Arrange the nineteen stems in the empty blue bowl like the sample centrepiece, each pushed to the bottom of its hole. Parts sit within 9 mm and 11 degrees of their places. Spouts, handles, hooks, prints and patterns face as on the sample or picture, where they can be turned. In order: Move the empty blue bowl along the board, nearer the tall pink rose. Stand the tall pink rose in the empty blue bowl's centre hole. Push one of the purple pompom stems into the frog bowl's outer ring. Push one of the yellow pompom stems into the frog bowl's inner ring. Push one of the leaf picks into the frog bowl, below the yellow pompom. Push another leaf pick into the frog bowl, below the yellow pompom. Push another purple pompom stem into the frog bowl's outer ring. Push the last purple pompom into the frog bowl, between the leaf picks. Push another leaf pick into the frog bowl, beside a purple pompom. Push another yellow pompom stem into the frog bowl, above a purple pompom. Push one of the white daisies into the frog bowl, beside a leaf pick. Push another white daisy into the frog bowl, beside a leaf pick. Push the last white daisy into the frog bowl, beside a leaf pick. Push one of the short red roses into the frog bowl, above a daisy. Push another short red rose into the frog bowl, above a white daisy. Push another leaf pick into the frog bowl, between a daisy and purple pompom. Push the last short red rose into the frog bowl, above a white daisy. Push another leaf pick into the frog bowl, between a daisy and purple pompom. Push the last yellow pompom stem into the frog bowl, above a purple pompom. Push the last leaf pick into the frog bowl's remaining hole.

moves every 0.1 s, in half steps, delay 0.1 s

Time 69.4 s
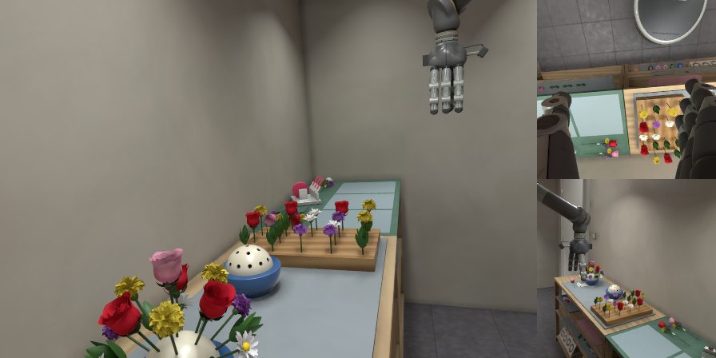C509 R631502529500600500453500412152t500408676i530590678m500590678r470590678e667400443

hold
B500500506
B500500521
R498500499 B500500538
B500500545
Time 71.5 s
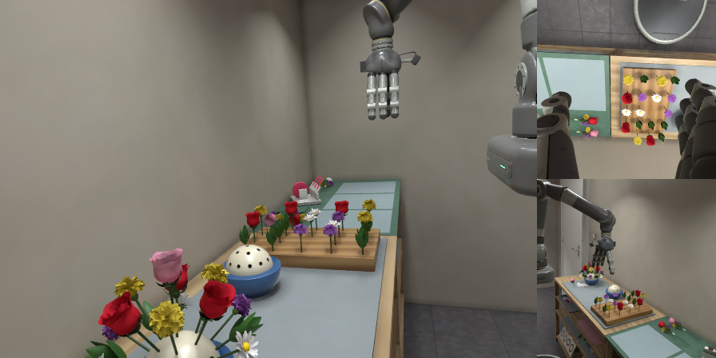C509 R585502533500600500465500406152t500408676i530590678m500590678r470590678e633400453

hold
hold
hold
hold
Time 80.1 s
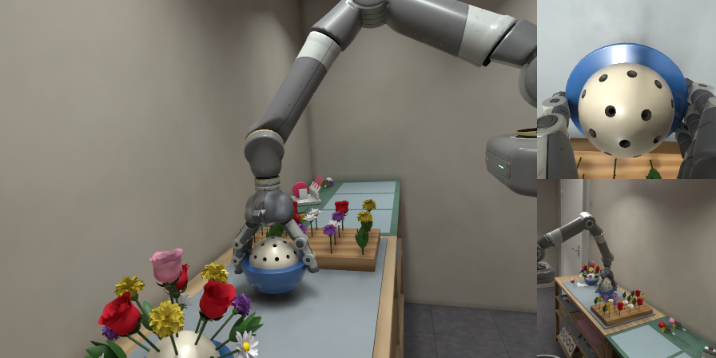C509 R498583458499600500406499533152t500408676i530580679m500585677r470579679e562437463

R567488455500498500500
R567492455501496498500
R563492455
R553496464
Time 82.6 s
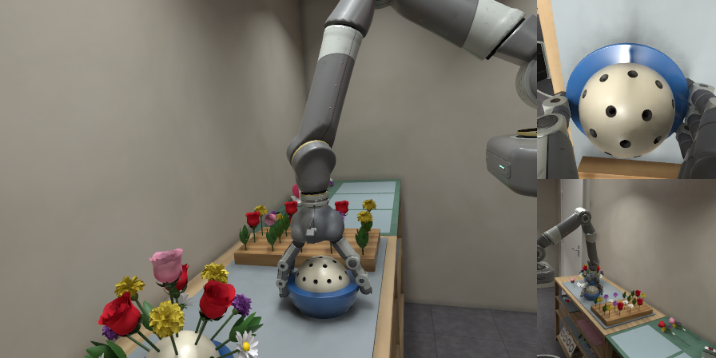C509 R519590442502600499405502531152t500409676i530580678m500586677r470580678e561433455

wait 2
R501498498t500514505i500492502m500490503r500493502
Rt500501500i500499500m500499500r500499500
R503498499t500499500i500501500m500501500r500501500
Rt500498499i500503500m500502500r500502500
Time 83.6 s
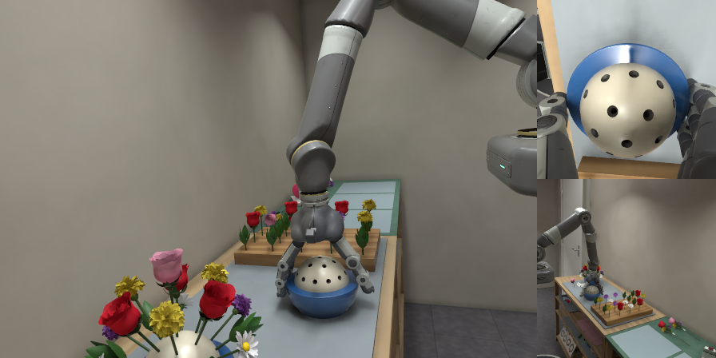C509 R519590442502600499405502531152t500402674i530588678m500595676r470588678e561433455

Rt500498498m500503498r500508496
Rt500501500m500499500
hold
hold
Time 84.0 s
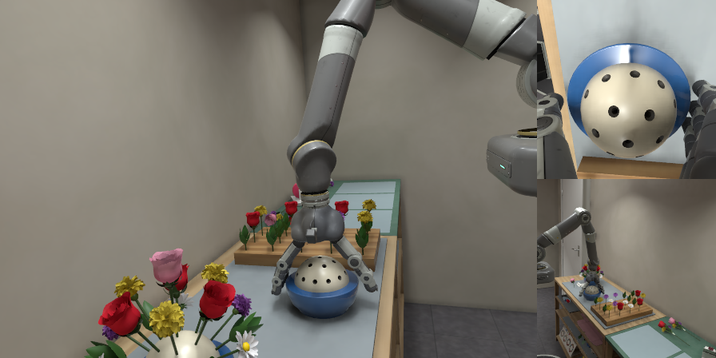C509 R519590442502600499405502531152t500399671i530598673m500599673r470598674e561433454

R503496499501500503500
R505490498
R505476498501500503500
R504460500
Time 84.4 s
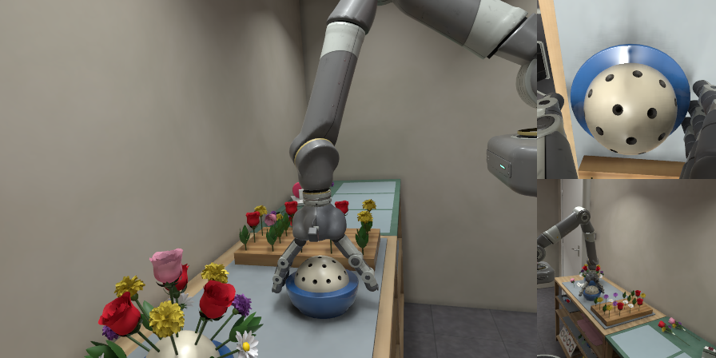C509 R520588442500600500405500531152t500399671i530598673m500598673r470598674e563430453

R502450501t500508505i500493504m500493504r500492504
R498446499t500512505i500489505m500489505r500488505
R497442492503502499500t500513504i500489504m500489504r500488504
R495434481504504500500t500510502i500491502m500490502r500490502
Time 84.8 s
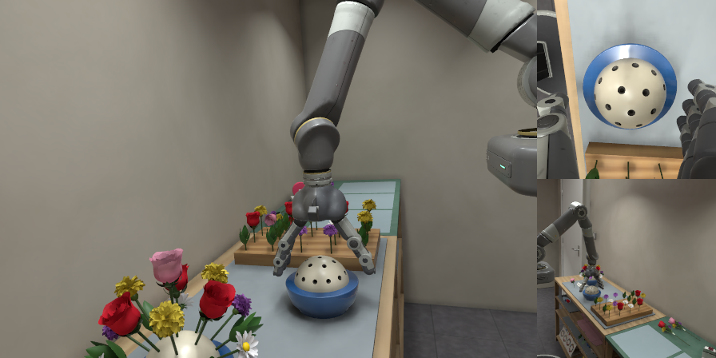C509 R520576441500600501405499531152t500410676i530589678m500589678r470588678e571422452

R489428465504506500500t500502500i500487500m500487500r500488500
R483428449504506500500t500496500i500488500m500488500r500489500
R477434438507506499500t500500499i500489500m500489500r500490500
R475442426507508499500t500511500i500488500m500488500r500489500
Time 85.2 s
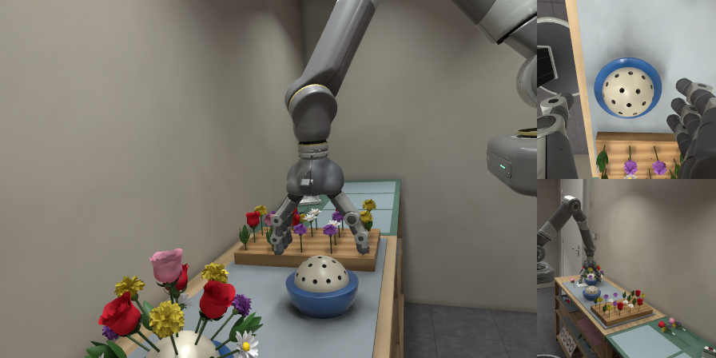C509 R517560431499600505406498535141t500410676i530574678m500574678r470574678e577414442

R474450419506508501500i500488500m500488500r500489500e504490456
R473458416506508501500t500511500i500489500m500488500r500489500e497496457
R471464416508508501500t500510500i500488500m500488500r500489500e489502454
R469470410508508501500t500510500i500488500m500488500r500489500
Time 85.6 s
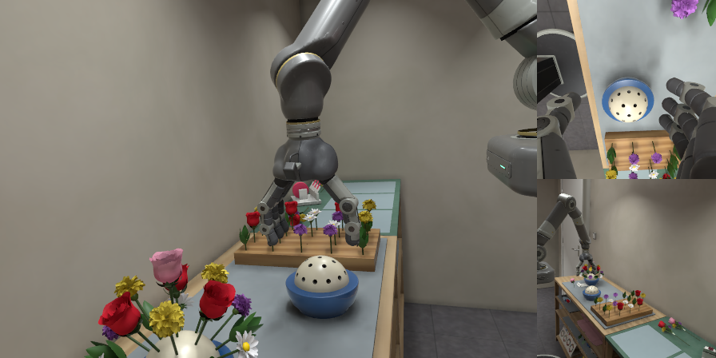C509 R511550413499599511409495541112t500424677i530560678m500560678r470561678e577413432

R470476408508508501500t500511499i500488500m500488500r500489500
R469482410508508501500t500511499i500488500m500488500r500489500
R469486410508508501500t500512500i500488500m500488500r500488500
R470490408508508501500t500512500i500495500m500495500r500490500
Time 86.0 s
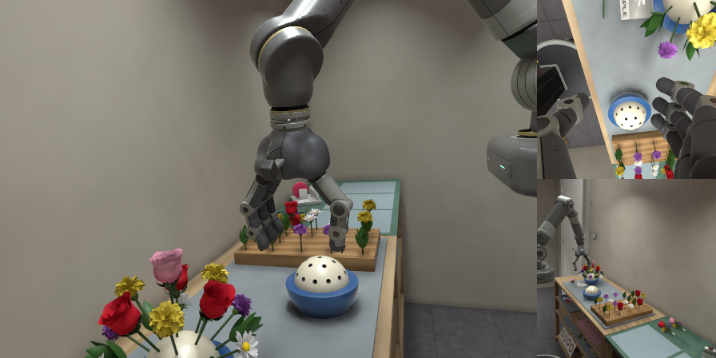C509 R504546393500598517412492547085t500437676i530545678m500545678r470547678e571417420

R471496407507508503500t500512500i500495500m500496500r500495500
R470504408507508503500t500511500m500498500r500497500
R470510408507508503500t500511500
R468516408507506503500t500501500i500499500
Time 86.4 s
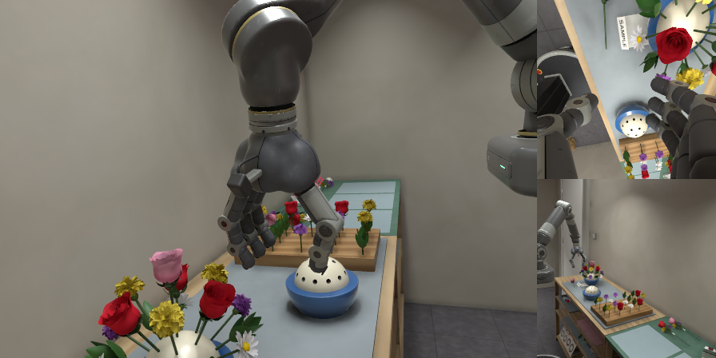C509 R497546372500597523416487552068t500450676i530541678m500541678r470542679e564426406

R469524410506506502500t500505499i500496499m500496499r500496499
R472532414506506502500t500502500i500499500m500499500r500499500
R472542418506504502500t500505500e470572439
R474552423503502503500t500505500r500501500
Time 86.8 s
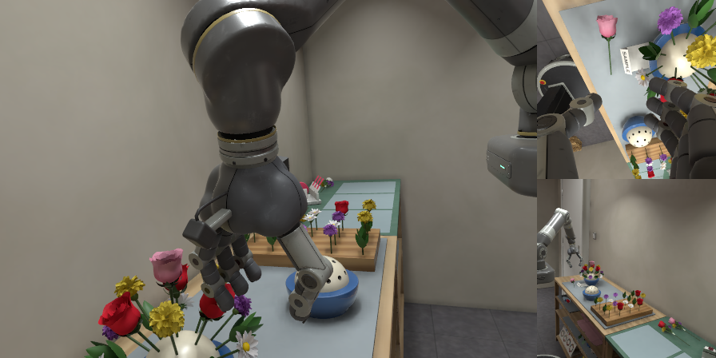C509 R490553353500596528418484555063t500453676i530540678m500540678r470540678e556441391

R478564434501502503500t500508499i500497499m500496499r500496499
R483574445t500502500i500501500m500501500r500501500
R486580457t500501500i500501500m500501500r500501500
R490578474
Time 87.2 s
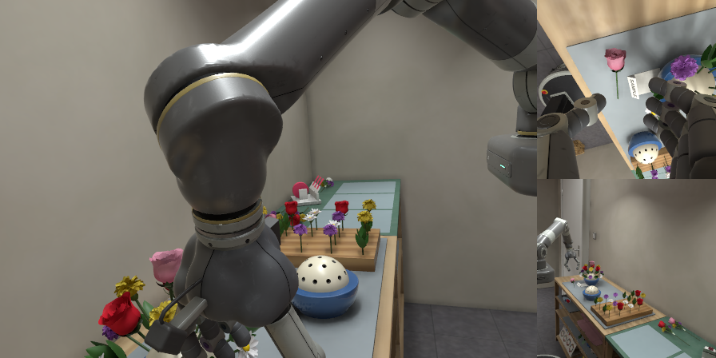C509 R486569340500596529419483556058t500458676i530540678m500540678r470540678e552459380

R493566486
R496548494
R498530499
hold
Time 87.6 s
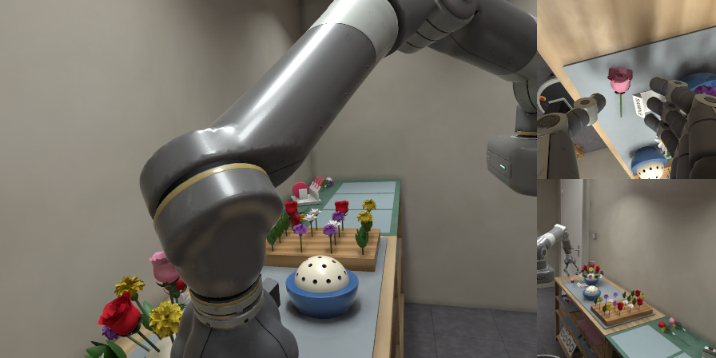C509 R485580337499596529419483556059t500458676i530540678m500540678r470539678e550468377

hold
R498502504r500502500
hold
hold
hold
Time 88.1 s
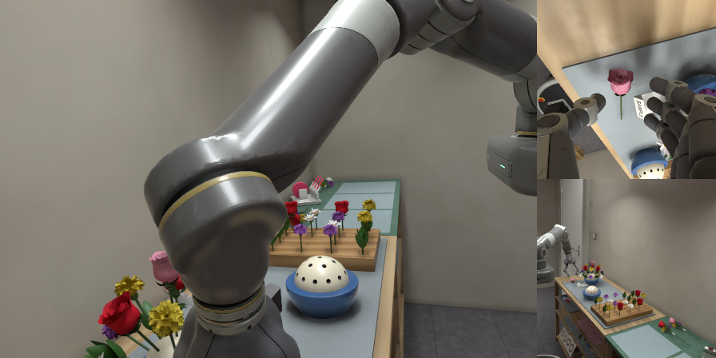C509 R485580338499596529419482556059t500458676i530540678m500540678r470540678e550468377

Rr500502500
hold
Rr500502501
R502514501498498499500r500502501
R503528499497498501500
R503538499497498501500
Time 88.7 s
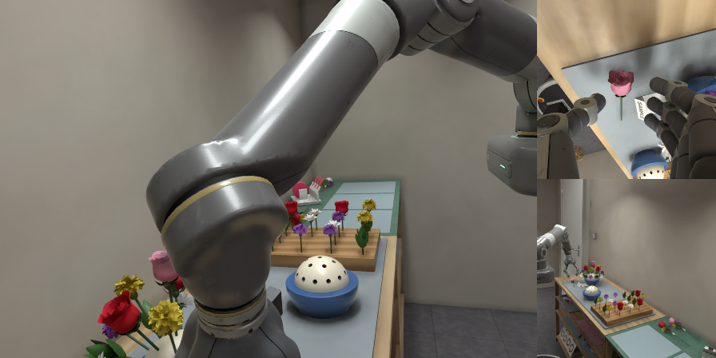C509 R486583337498596529418482555059t500458676i530540678m500540678r470540678e550469377

R501538498496496500500r500502500
R502532496r500500499
R503526499
R501520498r500499500
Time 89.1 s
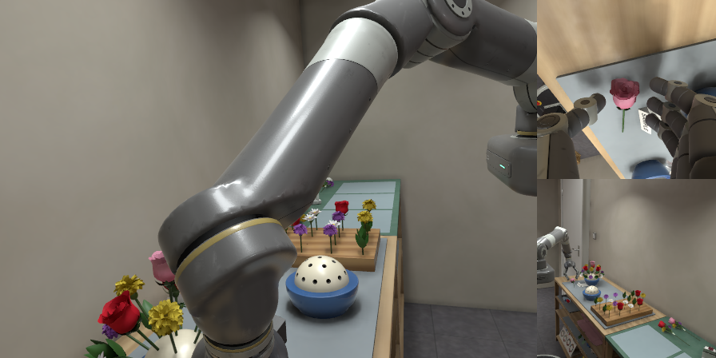C509 R486591337498596527418483554059t500458676i530540678m500540678r470541678e549473377

R500518500499500502500
R502520501
R502518501t500503500i500497500m500497500r500497500
R500510500t500512500i500489500m500489500r500488500e493512506
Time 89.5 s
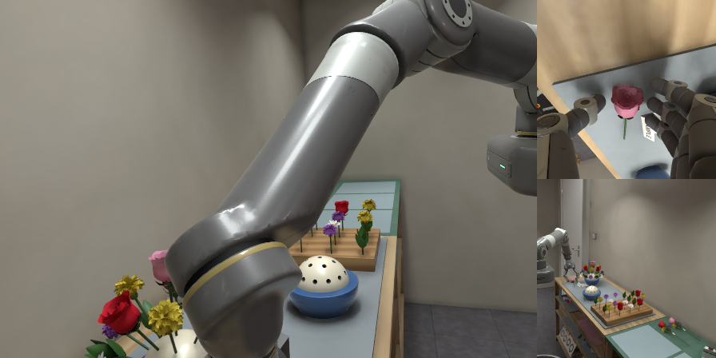C509 R486595337497596527418482554058t500458676i530540678m500540678r470540678e549475376

Ri500488500m500488500r500488500e495504507
Rt500512500i500488500m500488500r500488500
Rt500508500i500488500r500487500
Rt500503499i500501500m500498499r500500499
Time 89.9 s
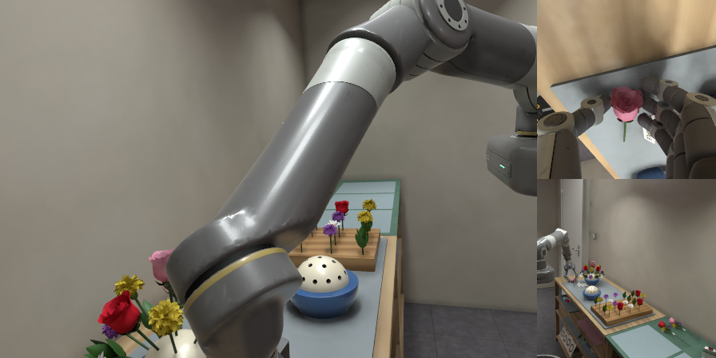C509 R486595337497596527418482554040t500468676i530525678m500532679r470526678e548476377

Rt500506498i500502499m500495498r500501499
Rt500510496i500501498m500492497r500501498
R500500500t500509497i500498499
Rt500510497i500496499m500489498r500496499
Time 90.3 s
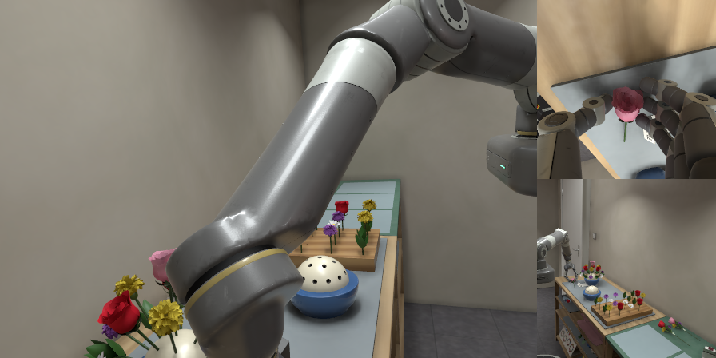C509 R486596337497596527418482554038t500471675i530526677m500532678r470525677e548476377

R500498500i500497500
R500484500t500508498
R500468500m500488497
R502456501i500499500m500488497r500499500
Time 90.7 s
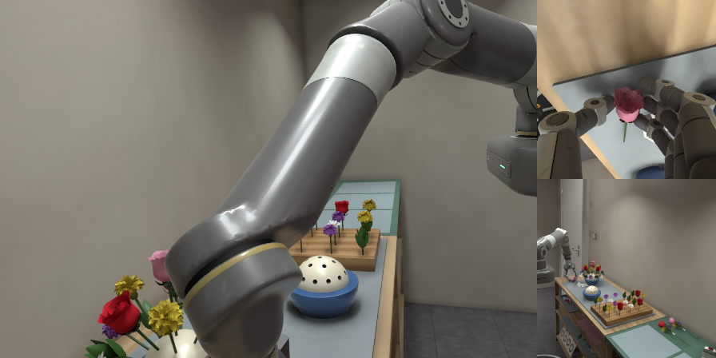C509 R486592337497596527418482554035t500473675i530523677m500532678r470522676e548473377

R501452503
R502446505
R502436510
R507416525
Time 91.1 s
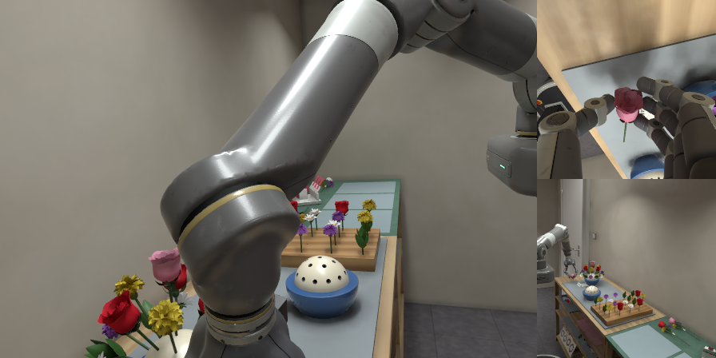C509 R486580338497596526418482554034t500473675i530522676m500531678r470522676e550464379

R511400540498500499500
R516402553491498500500
R521416562483496504500e524392591
R522424570476496505500
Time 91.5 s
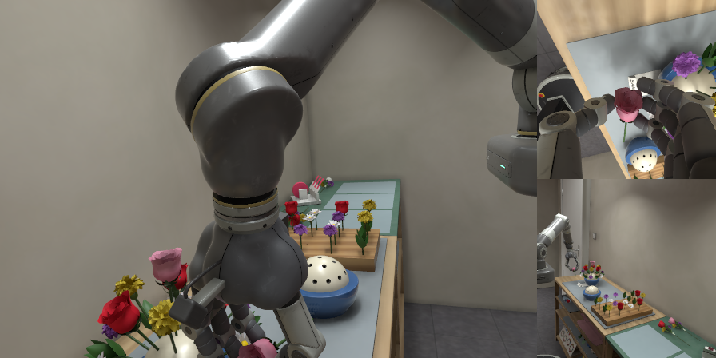C509 R489562347495598522417484554034t500473675i530522676m500530678r470522676e554447388

R525430578469494506500
R527436584466492507500e566400609
R529446584466492509500e577412590
R526454581466494509500e576428581
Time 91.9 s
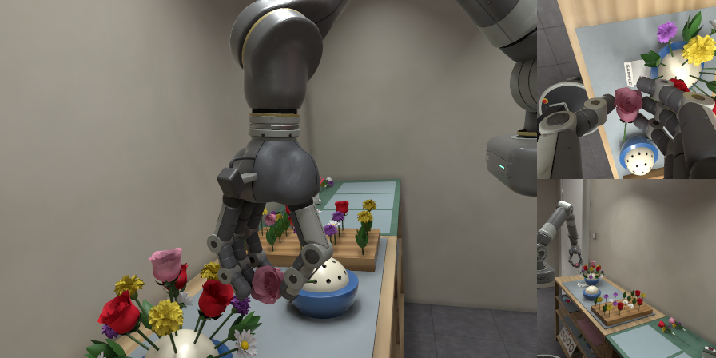C509 R495546366487599495415491552034t500473675i530522676m500530678r470522676e569419416

R524460576466494509500e566446579
R519470567470494509500e551464572
R516478559473494506500e539478565
R514482552476494505500e534488563
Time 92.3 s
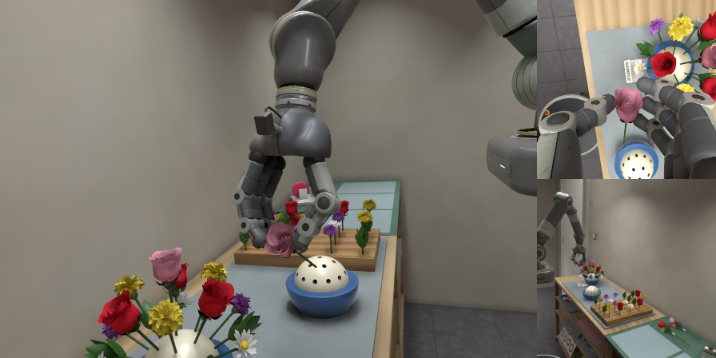C509 R500539380481594472413497549034t500473675i530522676m500530678r470522676e582410432

R513482551477496508500e533492564
R516482555477496508500e531494568
R517484555475496507500t500507499i500499500m500488497r500499500e529498569
R516486553474496509500e529504569
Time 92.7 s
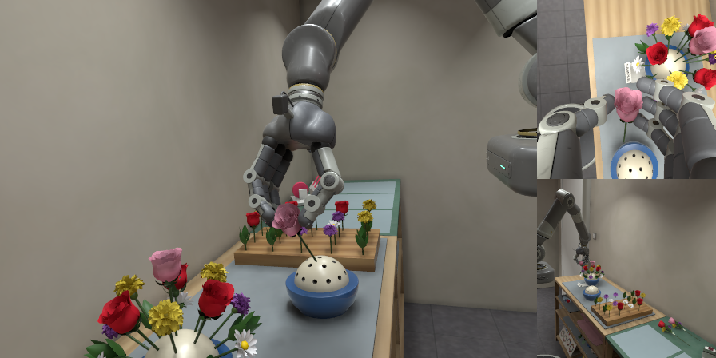C509 R504534392476587456412500547034t500473675i530522676m500530678r470522676e589408446

R516486553476494509500e528508567
R518486558476494509500e528510567
R520486570471494511500t500508498i500499500m500487497r500498500e528516571
R524486580467494512500e527522573
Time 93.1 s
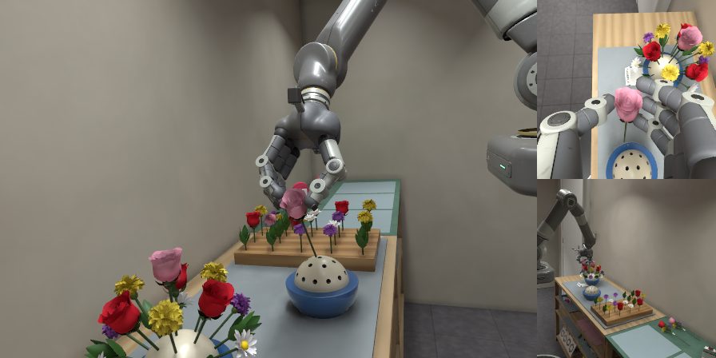C509 R508531404472574439410501543033t500473675i530521676m500530678r470521676e596410460

R528486591463494515500e524526571
R532490601462492518500e526542592
R535494611462492518500
R536502614463494515500
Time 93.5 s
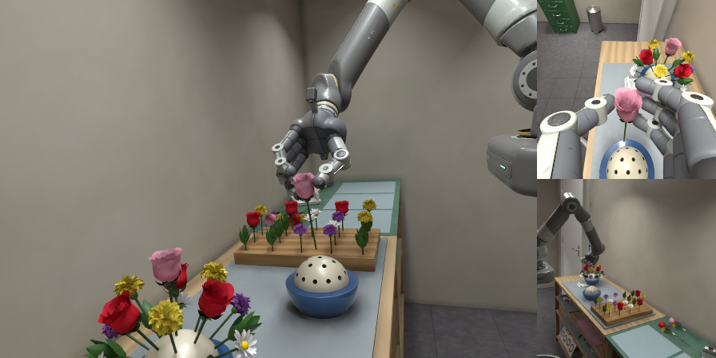C509 R514527426467551421408500539033t500473675i530520676m500529678r470520676e603418480

R532512601468496512500
R523520569476496509500
R514522539487496505500
R506516516
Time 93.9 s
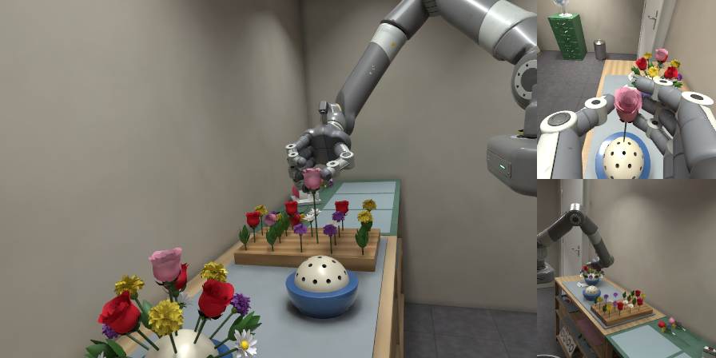C509 R519530441465534413407500537033t500473675i530520676m500529678r470520676e608430495

hold
hold
hold
R501508503
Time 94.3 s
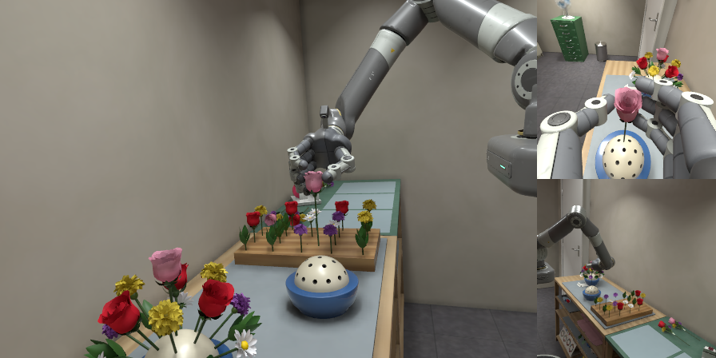C509 R520531442466533412407500536033t500473675i530520676m500529678r470520676e608433497

R501518503
R500522504498500499500
R501520507
R502520505
